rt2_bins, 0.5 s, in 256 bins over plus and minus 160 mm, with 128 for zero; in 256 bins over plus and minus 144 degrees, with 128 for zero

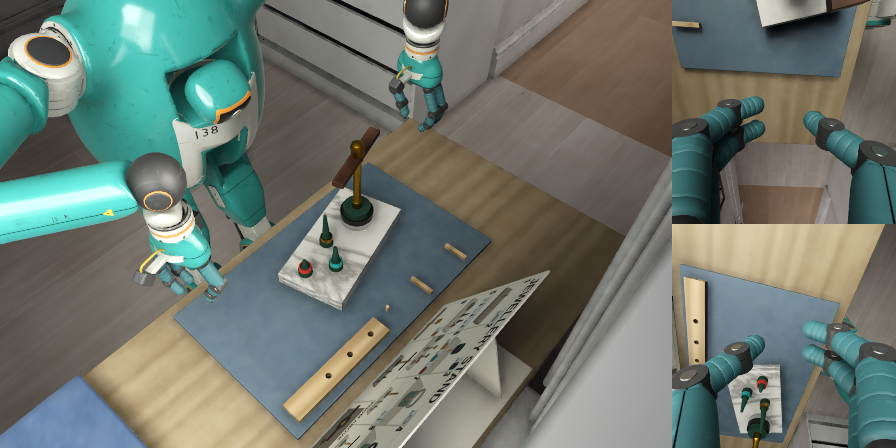R 404 -273 223, 0 0 -100, -96 -28 0, 32, tips 0 -25 145, 12 24 147, -12 24 146. L 401 268 220, 0 1 -100, -100 -1 0, 33, tips 0 26 146, 12 -25 147, -12 -24 147. Base. Camera 915 -479 980, -45 45 -77, 73 69 -2

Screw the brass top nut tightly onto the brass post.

1 128 128 128 128 128 128 189 128 128 128 128 128 128 128 128 128 128 128 128 128 128 128 187 128 128 128 128 128 128 128 128 128 128 128 128
